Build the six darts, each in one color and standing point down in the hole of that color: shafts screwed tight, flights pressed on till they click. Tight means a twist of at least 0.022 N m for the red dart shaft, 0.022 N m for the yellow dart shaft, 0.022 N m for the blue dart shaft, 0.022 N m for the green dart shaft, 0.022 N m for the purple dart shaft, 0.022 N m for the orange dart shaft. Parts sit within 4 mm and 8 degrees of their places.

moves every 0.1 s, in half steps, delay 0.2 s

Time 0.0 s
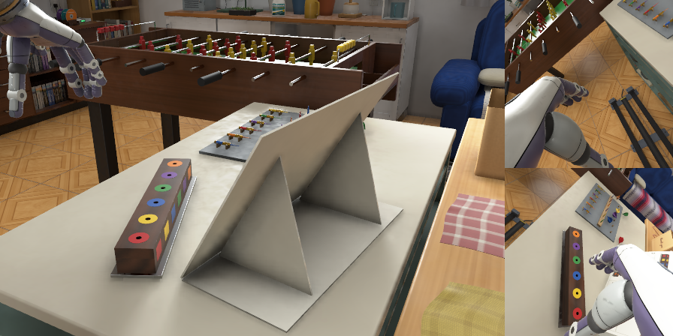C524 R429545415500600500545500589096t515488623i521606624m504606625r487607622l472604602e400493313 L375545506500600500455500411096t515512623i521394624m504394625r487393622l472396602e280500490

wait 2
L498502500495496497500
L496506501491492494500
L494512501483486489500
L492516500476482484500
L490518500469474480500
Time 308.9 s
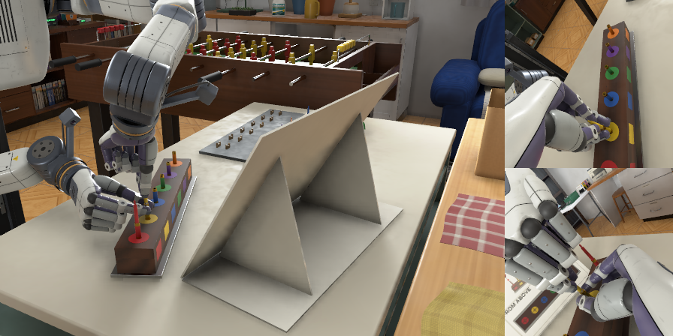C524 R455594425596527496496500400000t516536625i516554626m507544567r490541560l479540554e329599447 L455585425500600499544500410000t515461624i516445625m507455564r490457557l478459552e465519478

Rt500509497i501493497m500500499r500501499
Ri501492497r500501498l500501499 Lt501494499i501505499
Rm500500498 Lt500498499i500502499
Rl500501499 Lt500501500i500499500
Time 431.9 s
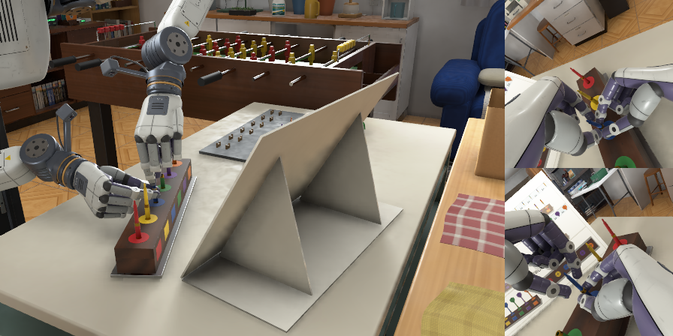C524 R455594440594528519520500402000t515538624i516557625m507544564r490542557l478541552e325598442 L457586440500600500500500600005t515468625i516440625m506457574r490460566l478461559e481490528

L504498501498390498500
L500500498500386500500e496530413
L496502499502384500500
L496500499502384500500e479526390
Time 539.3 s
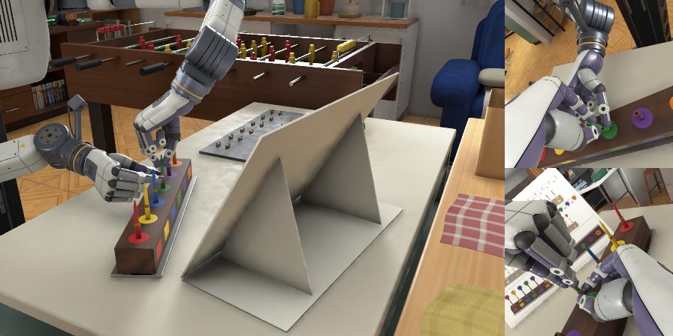C524 R455594454594528518519500402000t516537624i516554625m506545565r490542557l478541552e326598453 L457585455502600499600498505000t516462625i516446626m507455564r490457557l478459552e484514530

L500500502504612497500e483488416
L500500502504606497500
L502500500504574497500
L502500500
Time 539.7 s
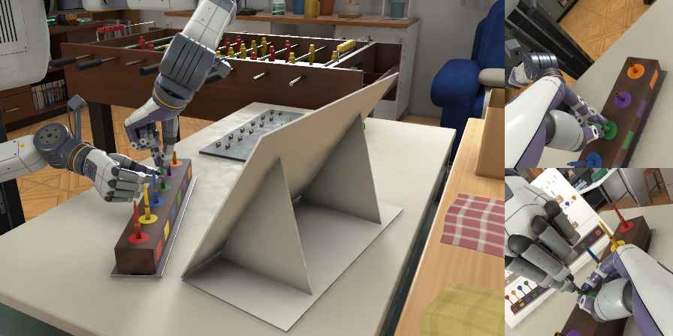C524 R455594454594528518519500402000t515537624i516554625m506545565r490542557l478541552e326598453 L457585455501600499573499432000t516462624i517446626m507455563r490457556l478458551e482513511

L502500502
L502500502500500498500
Lt500492497i501508497m500500499
L500500500t500497499i500503499m500500499
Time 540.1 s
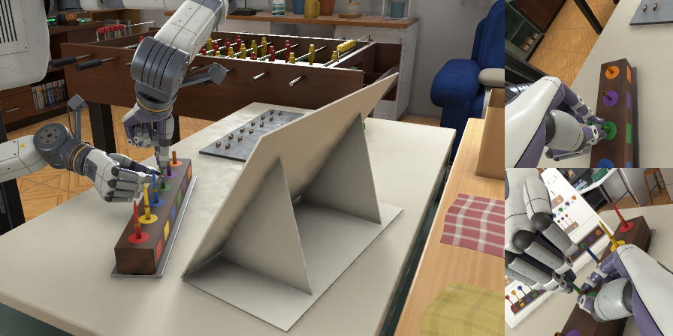C524 R455594454594528518519500402000t516537624i516554625m506545565r490542557l478541552e326598453 L457585455501600500547499412000t516461624i517446626m507455563r490457556l478458551e480513505

Lt500501500i500499500m500500501
Lt500503500i500497500m500500501
Lt500504500i500495500
Lt499505500i499494500m500500502r500501504l500500502
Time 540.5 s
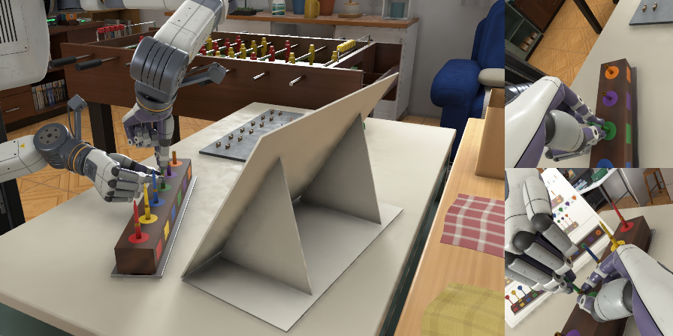C524 R455594454594528518519500402000t516537624i516554625m506545565r490542557l478541552e326598453 L457585455502600500547499412000t516463624i517445626m507455563r490457556l478458551e480512506

Lt499503500i499496500m500502506l501502505
Lt499501500m500501505r500503505l500501503
L500500500500496500500m500503505r500501505l501502505
Rt500506498 L500500500498460500500m500501504r500501505l501501504e506500519
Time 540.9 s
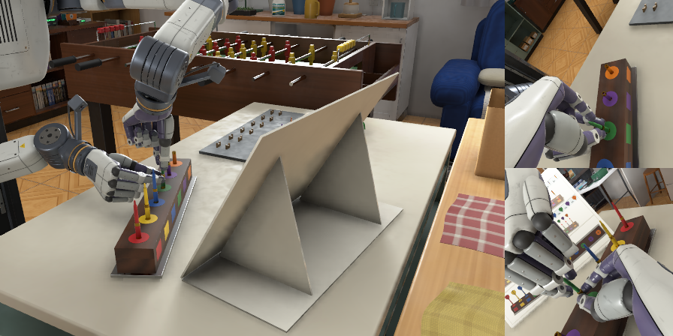C524 R455594454594528518519500402000t516537624i516554625m506545565r490542557l478541552e326598453 L457585455502600500547499412005t516467624i516439626m507455566r490458559l478459553e480512506

L502500500498418500500m500500505r500500504
L502502500498394500500l500500502e518508568
L502502500498390500500l500500501
L502500500496388501500e515500593
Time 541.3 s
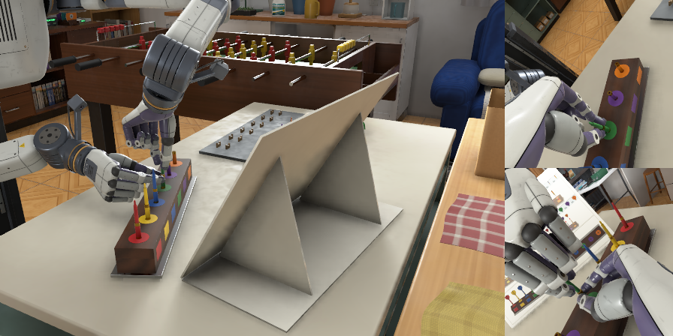C524 R455594454594528518519500402000t515537624i516554625m506545565r490542557l478541552e326597453 L457585455502600500570498428004t515467624i516439626m507457572r490460565l479461559e481513510

L502498500496386501500
L502498500496388501500e505496601
L500498500496388501500
Re500500500 L502500500496388501500e491480594
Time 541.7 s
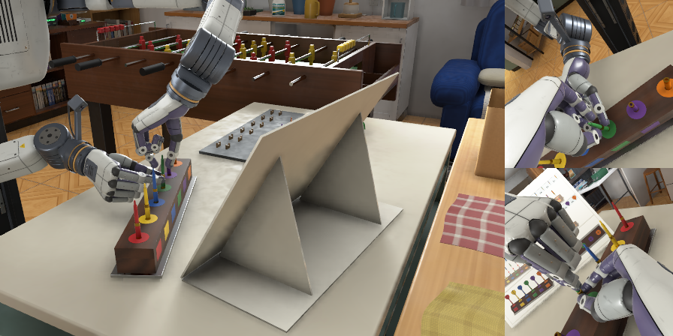C524 R455594454594528518519500402000t515537624i516554625m506545565r490542557l478541552e326598453 L457585455503600500600497500005t515467624i516439626m507456574r490460566l479461559e484513528

L500500502496390501500e489460574
L500498500496406501500
L500498500496426501500e490456533
L500500500496438501500e492468520
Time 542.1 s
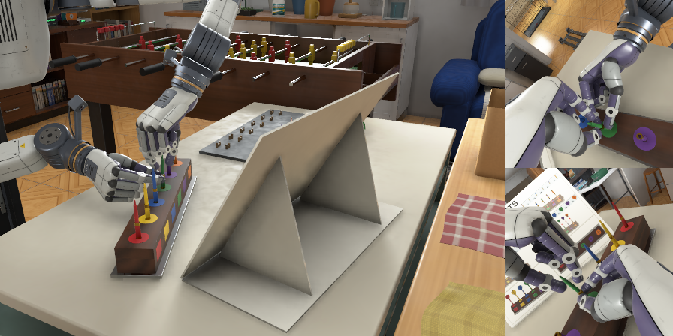C524 R455594454594528518519500402000t515537624i516554625m506545565r490542557l478541552e326598453 L458586455502600501577498564005t515467624i516439626m507456574r490460566l479461559e483509546

L500500500498442500500e495492517
L498498500498442500500
L498500500498440500500
L500502500498440500500
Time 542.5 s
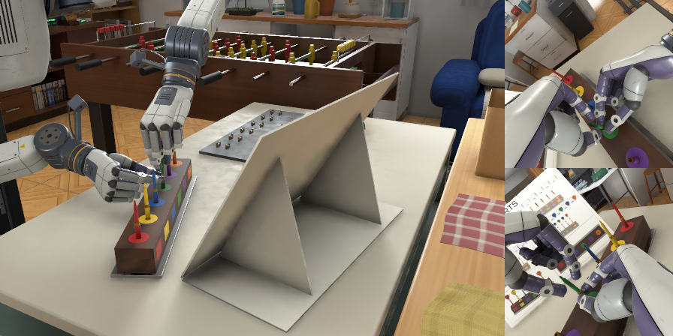C524 R455594454594528518519500402000t515537624i516554625m506545565r490542557l478541552e326598453 L458585455502600500529499596005t515467624i516439626m507456574r490460566l479461559e481503551

L502500500500434500500
L502500500500420498500
L502500500498406498500e510540457
L500500498496398499500
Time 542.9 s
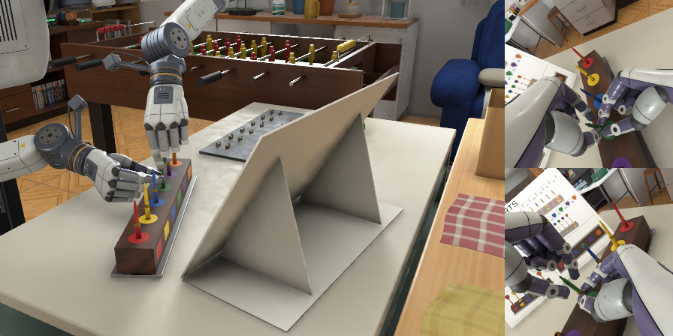C524 R455594454594528518519500402000t515537624i516554625m506545565r490542557l478541552e326597453 L458585455501600500487500599005t515467624i516439626m507456574r490460566l479461559e481510553

L500500498498392500500e511534398
L500500500498388500500
L500500500500394498500e500532384
L498500500502430498500
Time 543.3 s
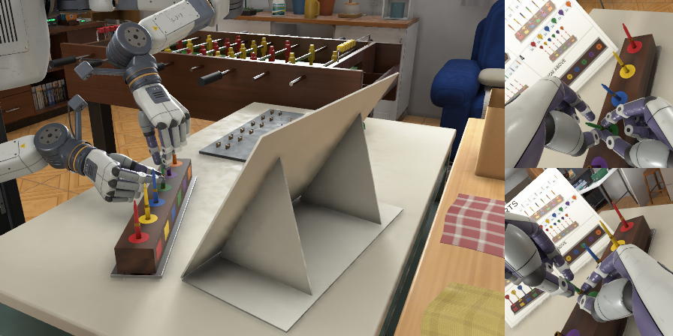C524 R455594454594528518519500402000t515537624i516554625m506545565r490542557l478541552e326598453 L458585455501600499425501567005t515467624i516439626m507456574r490460566l479461559e483518541

hold
hold
L500502502
hold
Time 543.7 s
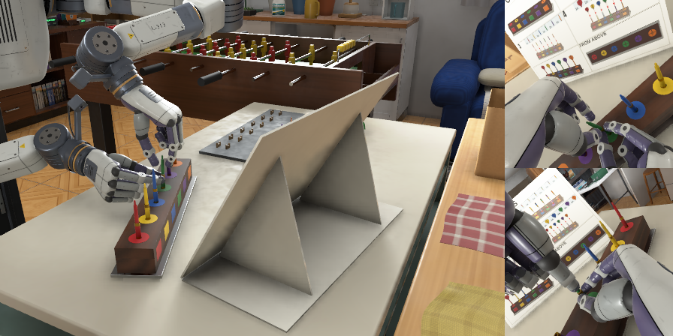C524 R455594454594528518519500402000t515537624i516554625m506545565r490542557l478541552e326598453 L458585455502600499402503522005t515467624i516439626m507456574r490460566l479461559e483522525

hold
hold
L500502500
hold
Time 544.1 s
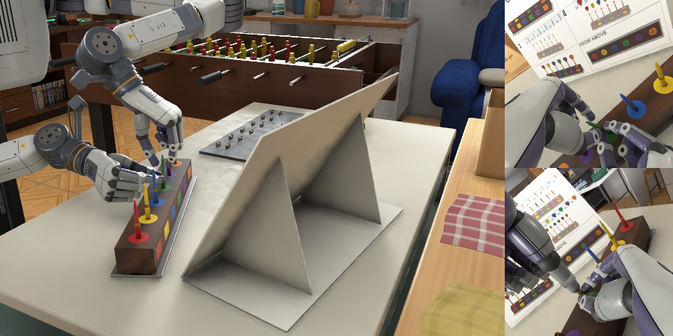C524 R455594454594528518519500402000t515537624i516554625m506545565r490542557l478541552e326598453 L458585455502600500403503522005t515467624i516439626m507456574r490460566l479461559e483522525

hold
hold
R500500500
L498500500
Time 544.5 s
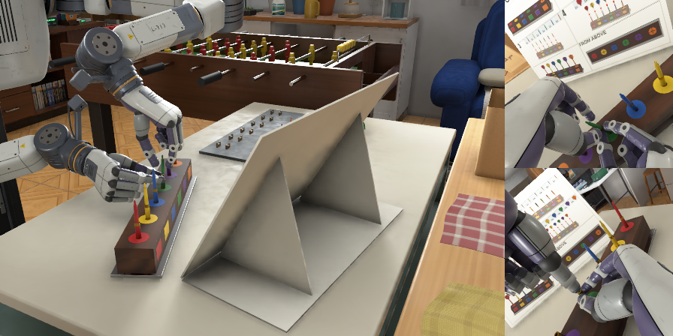C524 R455594454594528518519500402000t515537624i516554625m506545565r490542557l478541552e326598453 L458585455502600500403502522005t515467624i516439626m507456574r490460566l479461559e483522525

hold
R500500498
hold
Rt502505499i501496499
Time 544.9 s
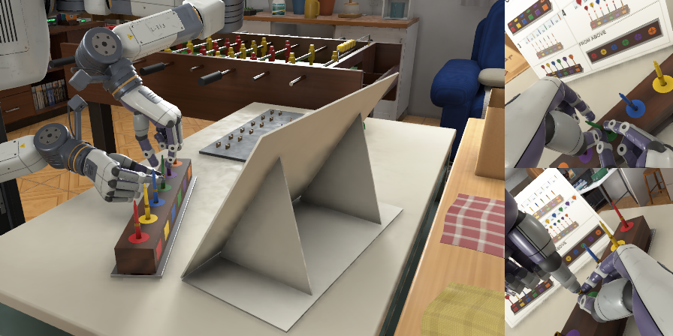C524 R455594454594528518519500402000t515537624i516554625m506545565r490542557l478541552e326598453 L457585455502600500403502522005t515467624i516439626m507456574r490460566l479461559e483522524

Rt501503499i500498499m500499501r500500501 Lt500495500i500506500
Rm500499502r500499502l501500501
Rl501499502 Lt500495500i501507500
Rt501503499m500500502r500499502 Lt500495500i500502499
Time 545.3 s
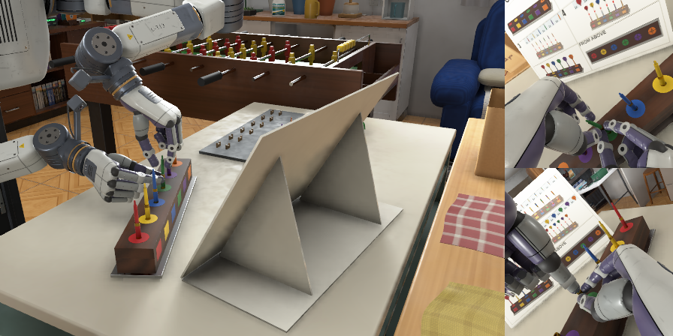C524 R455594454594528518519500402000t515537624i517554625m506544565r490542558l478541552e326598453 L457585455502600500403502522002t515465624i516441626m507456574r490460566l479461559e483522524

Lt500496500
Lt500499499i501505498
L500500500500506502500t501496498i502511497m500500499r500500499l500500499
L502500500500544502500t501492497i503515496m500500497r500500497l501500497
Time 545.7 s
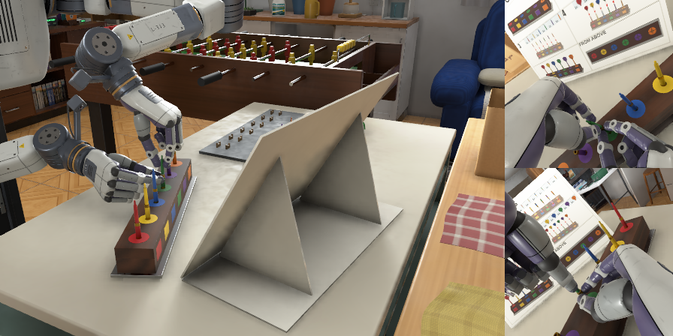C524 R455594454594528518519500402000t515537624i516554625m506544568r490541560l479540554e326598453 L457585455502600500403502522000t515461625i516443626m507456574r490460566l479461559e483522524

L502500500502584500500t501490497i502513496e504470587
L500500502502608500500m500500497r500500497
R500500502 L498500502500612500500t501489496m500500497r500500497l501500497e490460610
L498500500500608500500m500500497
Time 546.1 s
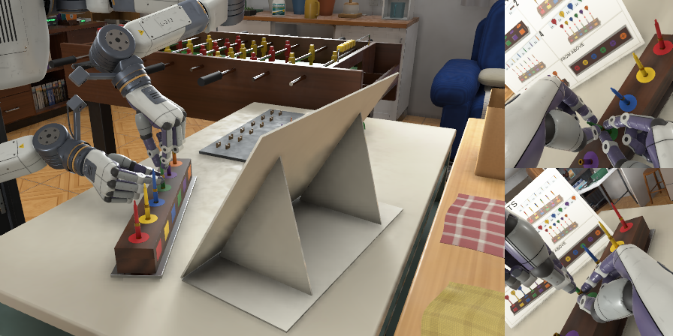C524 R455594454594528518519500402000t515537624i516554625m506544568r490541560l479540554e326598453 L458586455502600501418501558000t515462624i517446626m507456571r490460563l479461557e484520533

Rt501504499i500497500 L500500500502604502500t501490496m500500497r500500497e486454562
R502500500t501503499 L500500498500590502500m500500497r500500497l500500498e491450535
Re502500498 L500500498498572502500
L500500500498562500500i502510497m500500497r500499498l500499498
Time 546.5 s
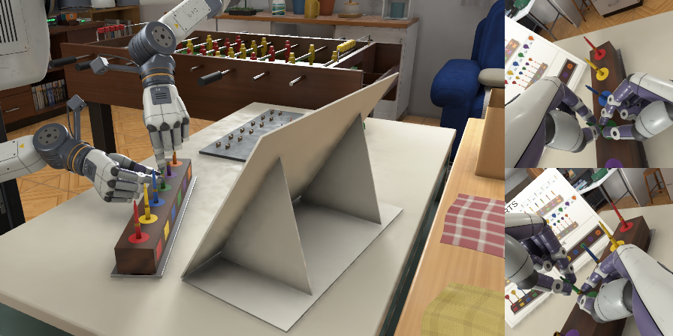C524 R455594454594528518519500402000t515537624i516554625m506544568r490541560l479540554e326598453 L457586455502600501480499598000t515462624i516446626m507456568r490460560l479461554e482511551

L502500500500558500500
Rt501504499 L502500500502556500500t502489497m500500497r500499498l500499499e501482485
Rt501506499i501496499 L502500498502554500500e505520493
Rt501504499i501497499 L500500500500554502500e505548503
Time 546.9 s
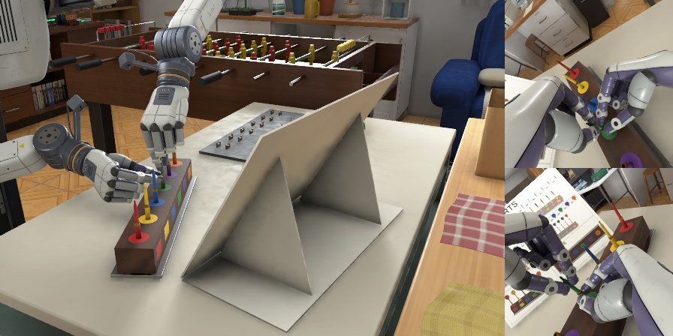C524 R455594454594528518519500402000t515537624i516553626m506544568r490541560l479540554e326598452 L458586455502600500523500597000t515462624i517446626m507456565r490459558l479460552e481501550

L500500502500554502500i501510496m500499499r499499499l500499499
L498500500502568500500
Rt500504499i500496499 L498500498502588500500
Rt500505499m500500499r500501499 L498502498502602500500t502489496r500498499l500499500e511524432
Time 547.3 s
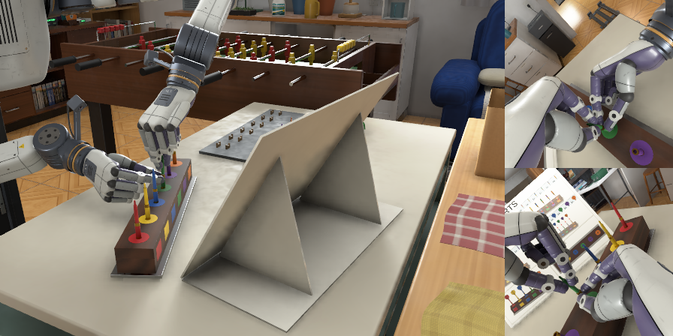C524 R455594454594528518519500402000t516537624i517553626m506544568r490541560l479540554e326599453 L458585455502600500558499581000t515463625i517447626m507456563r490459556l478459551e482507549

Rt501506499i501494498l500501499 L498500498502608500500
Rt501507498i501494498m500500498r500501498 L498500498502610500500e506510403
Rm500500498l500501498 L498500500502612500500
L500500500504614499500i501508497e493498397
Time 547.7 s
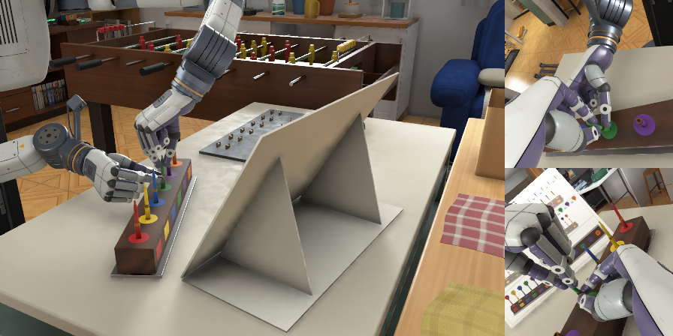C524 R455594454594528518519500402000t515538624i517553626m506544567r490542559l479540554e326599453 L457585455502600499597498523000t516463625i517447626m507455563r490457556l478458551e484513537

L500500500504612499500
L500500500504612497500e483490410
L500500500504614497500
L500500500504588497500e484488444
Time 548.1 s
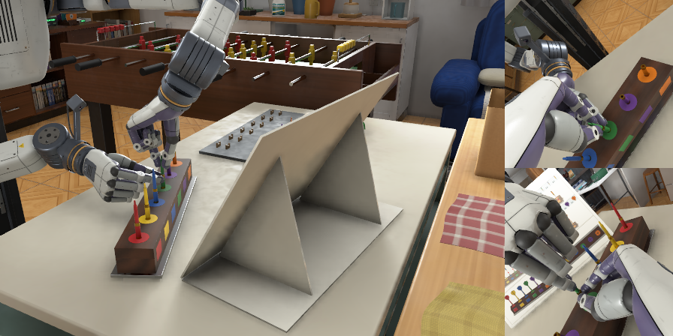C524 R455594454594528518519500402000t515538624i516553626m506544565r490542558l479541552e326598453 L457585455501600499584499446000t517463624i516447626m507455563r490457555l478458551e483514517

L500500500502546498500
hold
L504500501500502498500t499488496
L502500500
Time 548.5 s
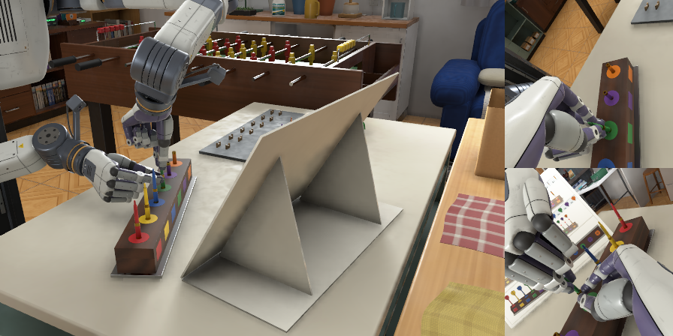C524 R454594454594528518519500402000t515538624i516553626m506544565r490542558l479541552e326598453 L457585455501600500548499412000t517462624i516447626m507455563r490457555l478458551e480512506

hold
Lt500494498i501505498
Lt500501500i500501500
Lt500503500i500498500
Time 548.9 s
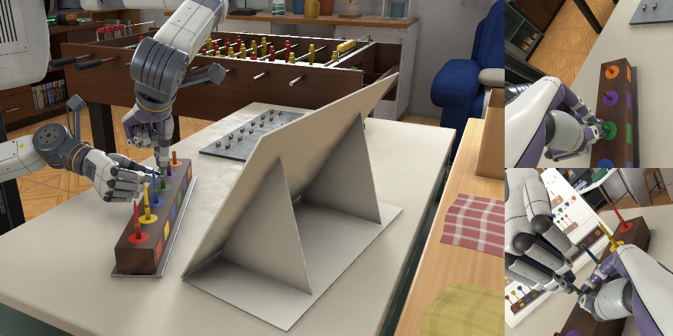C524 R455594454594528518519500402000t515538624i516553626m506544565r490542558l479541552e326598452 L457585455501600500547499412000t517462624i516446626m507455563r490457555l478458551e480512505

Lt500504500i500496500
Lt500504500i500496500
Lt500502500i499495500m500500501
Lt499501500m500500502r500501502l500500503
